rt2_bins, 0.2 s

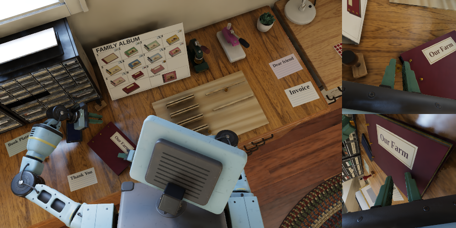R 374 211 51, 25 75 -62, -19 -59 -79, 25. L 553 322 67, 8 -70 -71, -99 -11 0, 15. Base. Camera 98 0 1435, 32 -1 -95, -4 -100 0

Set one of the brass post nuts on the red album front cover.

0 128 128 128 128 128 128 195 124 123 126 128 128 128 255 128 128 128
